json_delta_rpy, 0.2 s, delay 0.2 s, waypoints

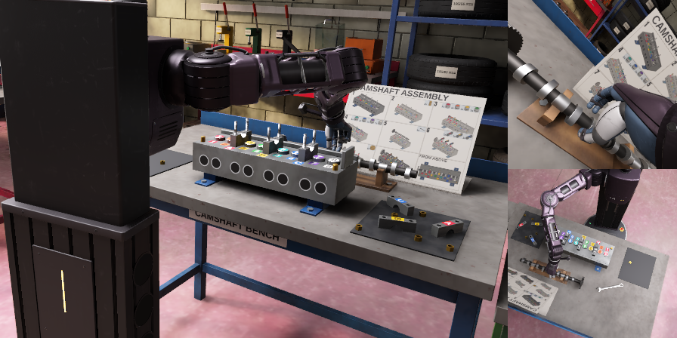R 634 -296 75, -1 -4 -100, 99 -17 0, 36, tips 13 15 104, 20 63 105, 5 63 105, -9 34 56, -18 33 50. Base. Camera -731 -566 445, 89 34 -31, 37 -93 5

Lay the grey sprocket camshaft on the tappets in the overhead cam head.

{"arm": {"position": {"x": 0.4, "y": -0.1, "z": -27.7}, "rotation": {"roll": 0.0, "pitch": 0.0, "yaw": 0.5}, "grip": 0.30, "thumb": {"thumb_x": 0.1, "thumb_y": 5.0, "thumb_z": 0.0}, "index": {"index_x": 0.0, "index_y": -3.7, "index_z": 0.0}, "middle": {"middle_x": 0.0, "middle_y": -3.4, "middle_z": -0.1}, "ring": {"ring_x": 0.0, "ring_y": -0.1, "ring_z": -0.1}, "little": {"little_x": 0.8, "little_y": 0.1, "little_z": -0.8}}, "base": {"forward": 0.0, "left": 0.2, "turn_left": 0.0}}
